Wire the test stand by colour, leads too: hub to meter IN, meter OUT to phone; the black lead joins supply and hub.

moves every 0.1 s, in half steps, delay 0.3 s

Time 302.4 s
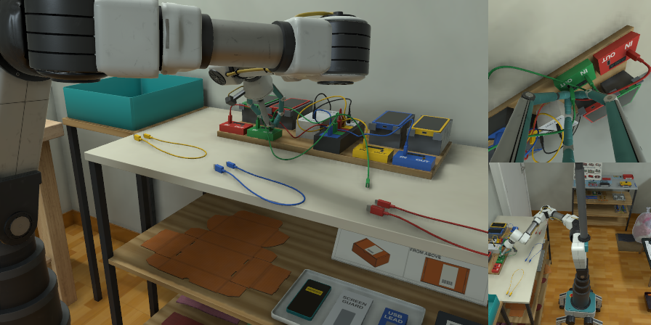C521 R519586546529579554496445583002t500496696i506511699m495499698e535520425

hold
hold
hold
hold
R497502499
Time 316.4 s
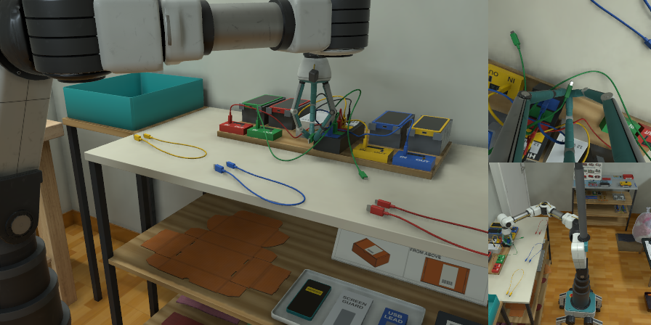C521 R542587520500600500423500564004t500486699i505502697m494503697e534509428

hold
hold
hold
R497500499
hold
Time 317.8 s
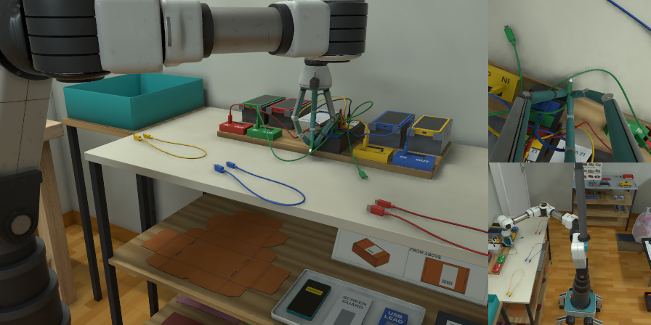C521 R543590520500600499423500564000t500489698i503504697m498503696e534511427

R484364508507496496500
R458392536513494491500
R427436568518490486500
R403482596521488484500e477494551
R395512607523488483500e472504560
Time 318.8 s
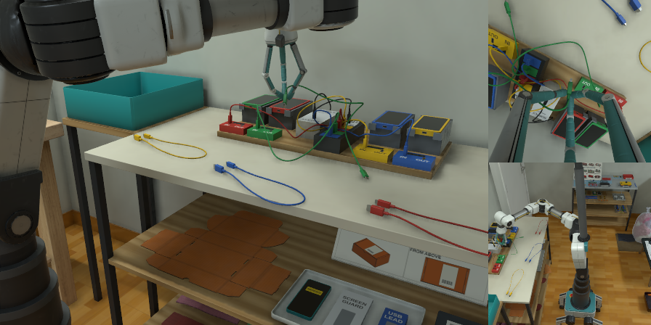C521 R524564539512598518418500557001t500489698i503505697m498503696e530500436

R496518500
hold
hold
hold
hold
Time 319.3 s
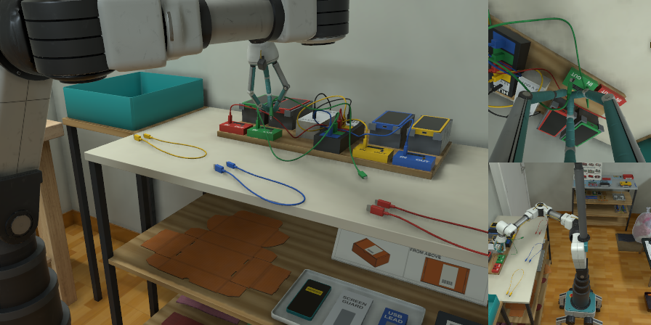C521 R517575547517595526416500554001t500489698i503505697m498503696e529506439

hold
hold
hold
hold
R486484491492508506500t500517494i483487491m515490493
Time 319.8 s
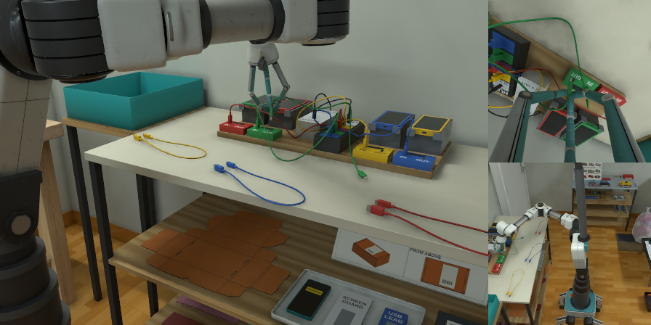C521 R517575547517595526416500554001t500489698i503505697m498503696e529506439

R473472483484516513500t500515495i486489493m512492495
R450476470472528524500t500513496i489491495m509493496
R431496459465536527500t500511497i491492496m507494497e472488542
R421524458466534525500t500510497i492492496m506495497e472500542
R419544466475524517500m506495498
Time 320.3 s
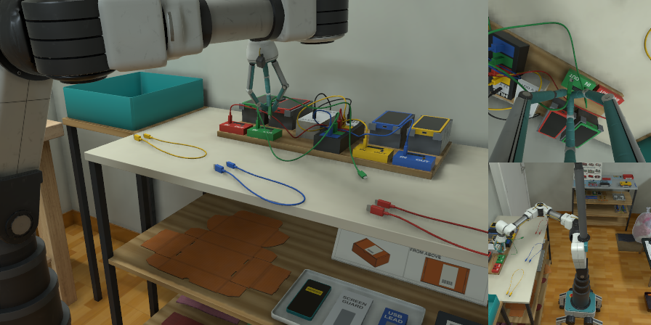C521 R515573545513597520419499559002t500489698i503505697m498503696e527504442

R423558473487514509500t500510497i493493497m505495498
R430566478493506504500t500509497
R443564487m505496498
R458558493
R474548502i494493497
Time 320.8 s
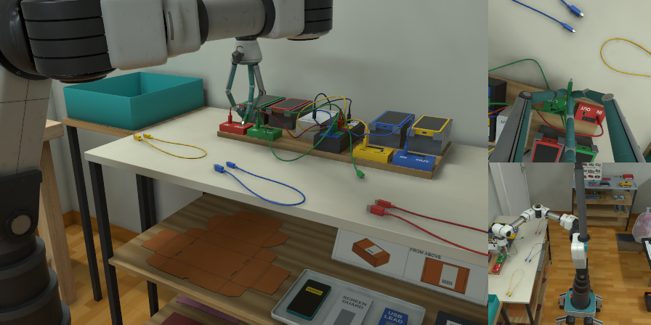C521 R497580536500600500432500574002t500488699i504505698m497503697e523507448

R489540506
R497536508m504496499
R502532508t500508498
R501526506e496510505
R500520504
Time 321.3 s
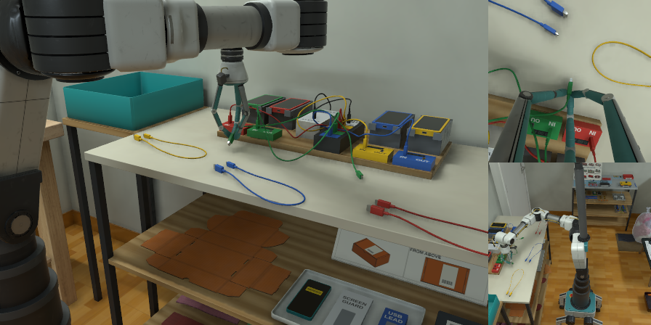C521 R491592536500600499433501574003t500488699i504505698m497503697e522512450

hold
R498506501
Rt500510497i493493497m506495497
hold
hold
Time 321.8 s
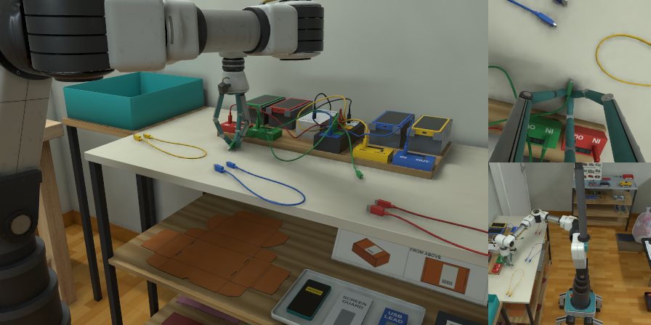C521 R491597537500600499433501574003t500488699i504505698m496504698e521514451

Rt500510497i492492496m508495496
hold
Rt500511497i491492496m509494496
Rm510494496
Rt500513496i489491495m511493495
Rm512493495
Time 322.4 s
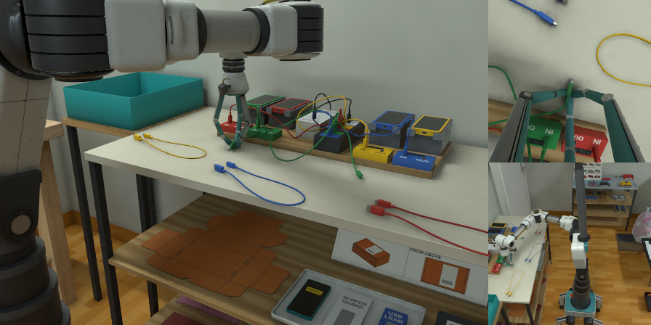C521 R491598537500600499432501574003t500488699i504505698m495503698e521515451

hold
Ri488490495
hold
R496498500503500501500
hold
Rt500509497i494493497m507495497
Rt500500499i503499500m497501500
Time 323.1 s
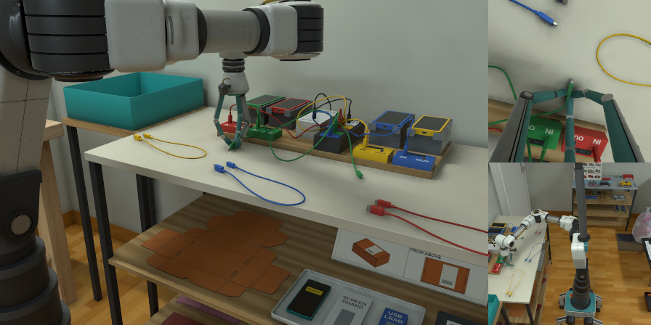C521 R491598537500600499432500574003t500489699i504505698m495504698e521515451

Rt500495500i510503501m491504501
Rt500495500i511503501m491505501
R497498499t500495501i510503501
R496498497t500498500i503501500
R492498489500494500500
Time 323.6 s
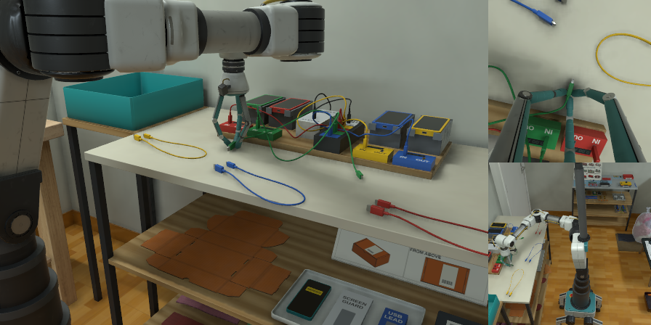C521 R491598538500600500432499574013t500485699i510507699m490506699e521515451

R489498479500490500500t500501500i499500500
R490498481i499500500
hold
hold
hold
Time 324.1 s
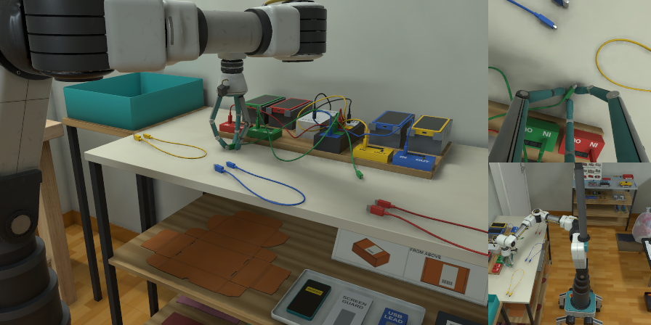C521 R490598535499600500430499571022t500483699i515509699m486509699e522515450

hold
hold
hold
hold
hold
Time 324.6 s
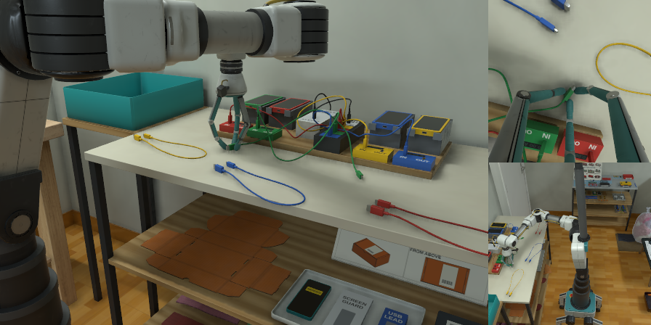C521 R490598535499600500429499571021t500483700i515509699m486509699e523515449

R497496499501498497500
Rt500503500i498499500m502499500
R497496499499498498500t500505500i496498500m504497500
Rt500505500i496498500
Rt500505500i496497500m504497500
Rt500500499i496497500m504497500
Ri496497500m499500500
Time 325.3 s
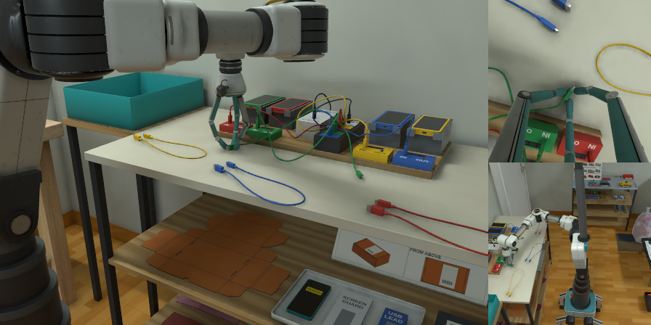C521 R490598535500600500429500570015t500487700i513508700m488507699e522515449

Ri495496500m499500500
Rt500500501i495496500
Ri494496499
Rt500502499i496497498m503498499
Rt500508497i493495496m509495497
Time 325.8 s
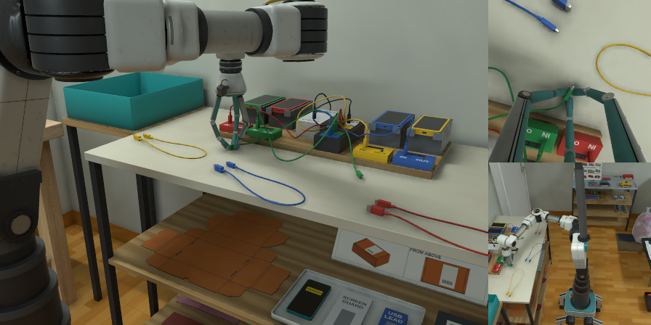C521 R490598535500600500429500570012t500486699i508505700m489506700e522515449

Rt500509496i493494496m509495496
Ri492494496m507496497
Rt500507498i492493496m505496498
hold
hold
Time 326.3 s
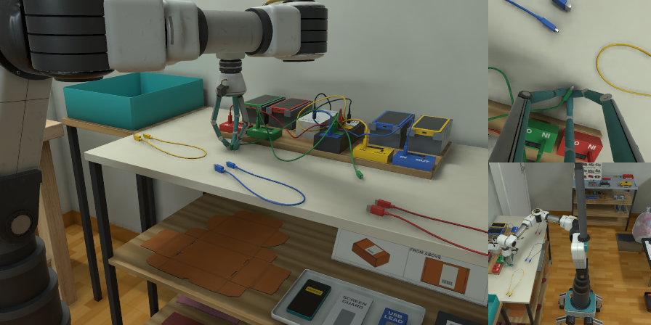C521 R490598535500600500429500570006t500486699i504504699m493504698e522515449

R499462498t500512496i488490494m511493495
R504424498500498500500t500518494i481486490m518489492
R512384496502494499500t500518493i480485489m518489491e507444492
R523366492500492500500e510434484
R554372483500490500500e519438467
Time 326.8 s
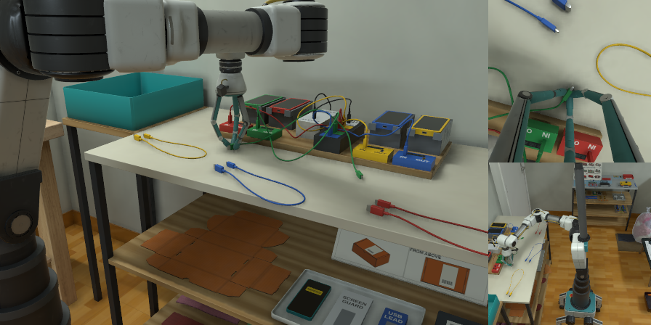C521 R490595535500600500428500570004t500487699i503504699m494504698e523512449

R585392473500488500500t500517494
R617426464498488501500
R633452462498488501500
R642472460497490499500e530496441
R644480461499490498500e527496443
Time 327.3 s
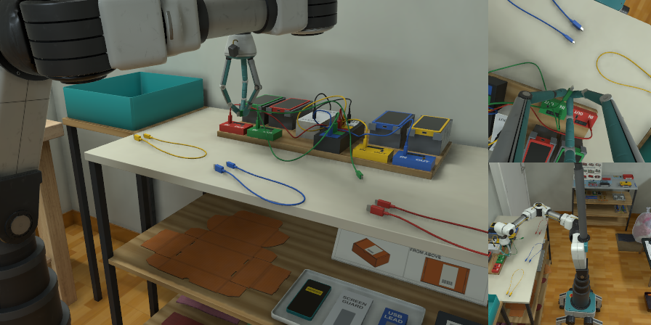C521 R499571532500600501424500565003t500488699i503504699m494504698e526502443

R642490460501488497500i481484490m517488492e523502454
R631508461501488497500e521512458
R593546471499490498500e515530472
R552580484e509540486
R520588494499496498500e504542495
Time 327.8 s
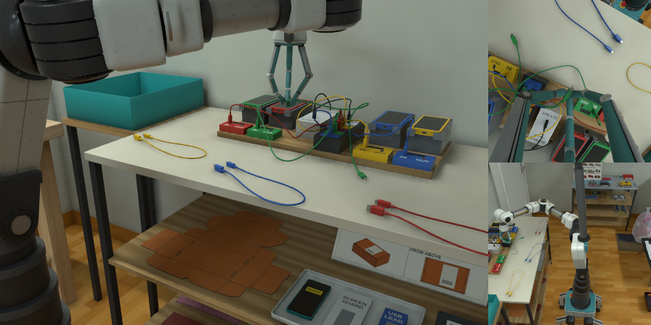C521 R533565522500600500418500558003t500487699i503504699m494504698e533501429

R504574498i482483489e503534496
R497542499502498499500
R495518498
hold
hold
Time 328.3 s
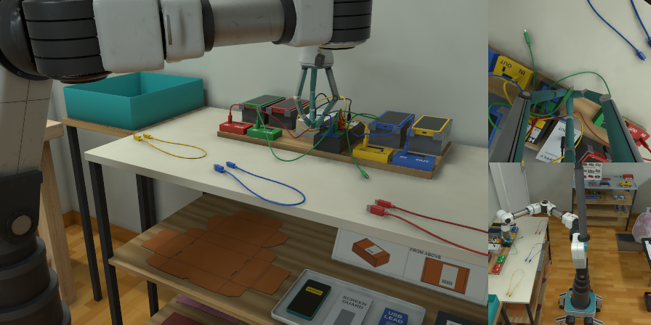C521 R543579519500600500416500554003t500487699i503504699m494503698e534507427

R497498499
hold
hold
hold
hold
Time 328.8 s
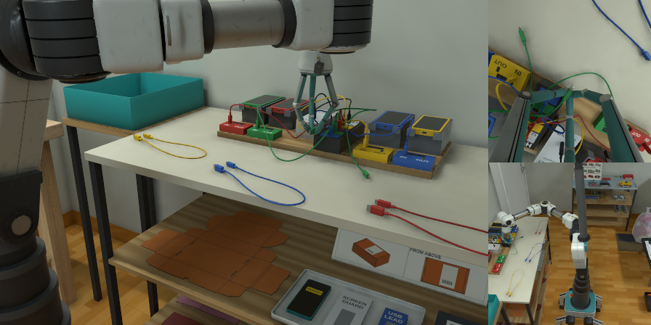C521 R542582519500600500416500554003t500487699i503504699m494503698e535508426

R497498499500498500500
R497504499500490500500
R496512500498484501500i482482489m517489492
R496520500498484501500
R497526499
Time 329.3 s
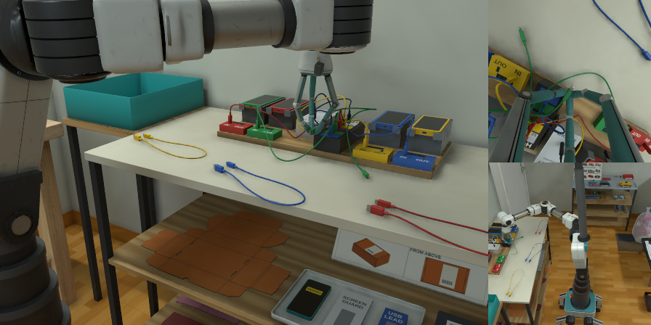C521 R543582519500600500415500553003t500487699i503504699m494503698e535508426

R498528501
R499528503
R501528506i482482489m518489491
R506526511
hold
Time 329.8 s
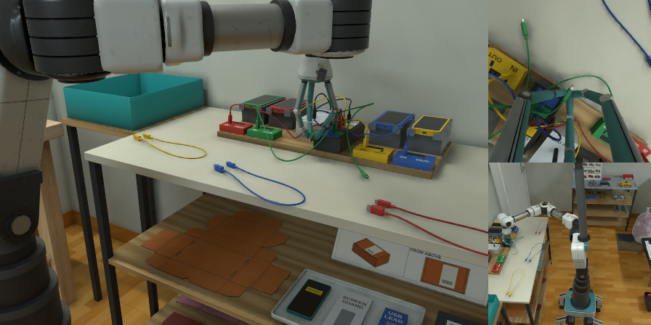C521 R542586519500600500411500546003t500487699i503504699m495503698e534510427

hold
hold
hold
R501498506
hold
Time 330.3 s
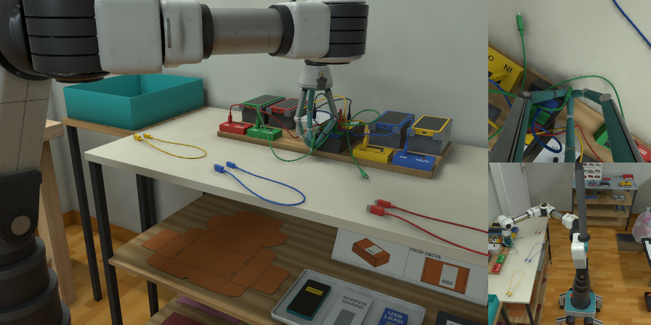C521 R543591520499600499411500546003t500487699i504503699m497504697e534513428

hold
R501496506i478487488
hold
hold
hold
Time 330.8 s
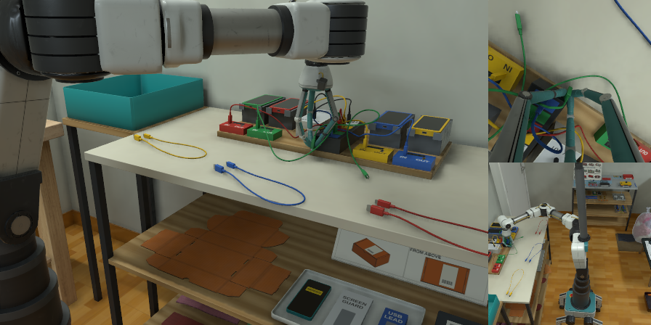C521 R543591520499600499411500547003t500487699i505503699m497504697e534513429

hold
hold
R498496501t500521492i474484486m520486490
R497496499500500500500t500528488i466479479m528482484
Ri465478478m529481483
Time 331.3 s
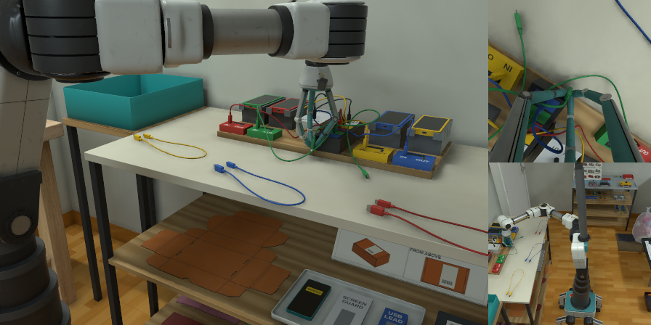C521 R543591520499600499411500546003t500487699i504504699m497504697e534513429

R497494499t500529488
R492478493i465478478
R488456486502498499500
R487426484e507468483
R489402488502500499500e504456487
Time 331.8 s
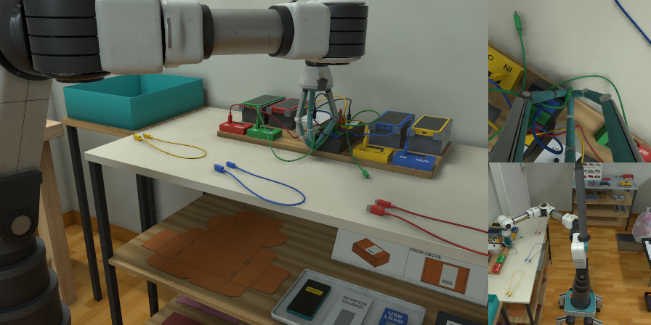C521 R543591520499600499411500547002t500488698i504504699m498504697e534512429

R492376497503502496500e499446494
R486366507506502495500e496444497
R460390536513504491500
R427432568519506490500
R403480596523508488500
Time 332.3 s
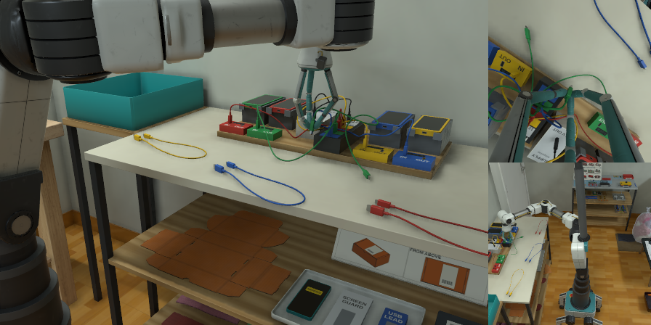C521 R542573518501600501411500546002t500488698i504504699m497504697e535503425

R394510607525508487500
R399534600525508487500e472520560
R413548584523508488500e476524549
R441558556518506491500
R467558528512502494500
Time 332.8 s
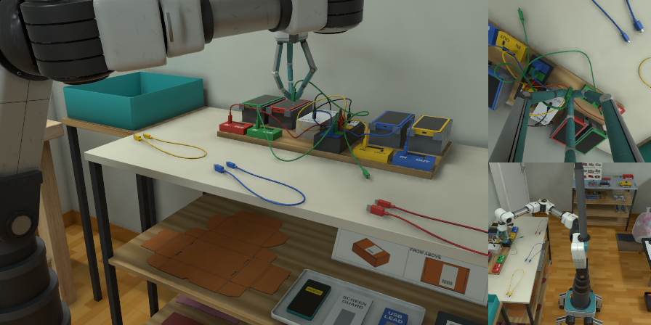C521 R528562534509599514414501550002t500488698i504504699m497504697e531501433

R489542508
R496520500504500500500
hold
hold
hold
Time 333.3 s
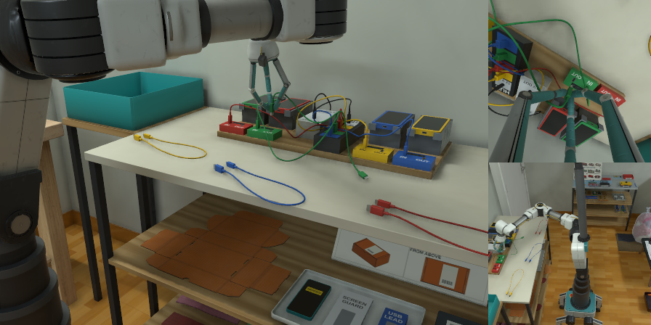C521 R517574547517595525416501554002t500488698i504504699m497504697e528506440

hold
hold
hold
hold
hold
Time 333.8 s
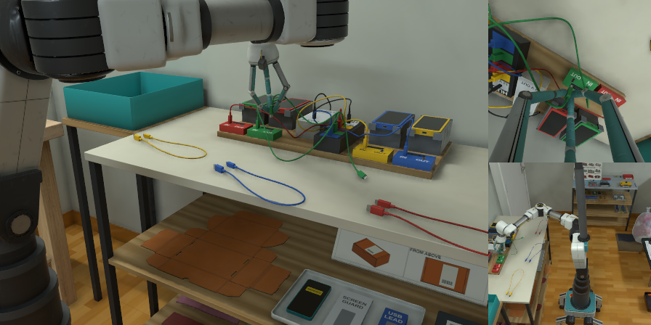C521 R517575547516595526416500554002t500488698i504504699m497504697e529507439

hold
hold
hold
hold
hold
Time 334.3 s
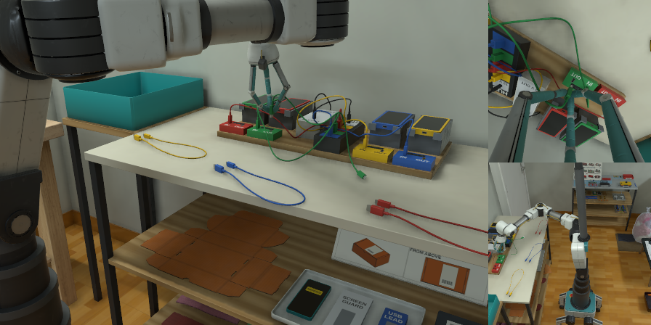C521 R517575547516595526416500554002t500488698i504504699m497504697e529507439

hold
hold
hold
hold
hold
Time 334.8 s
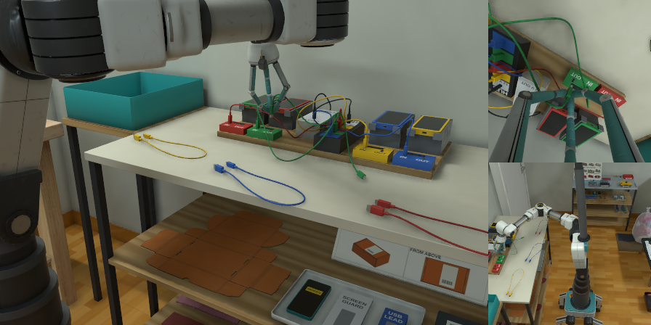C521 R517575547516595526416500554002t500488698i504504699m497504697e529507439

hold
hold
hold
hold
hold
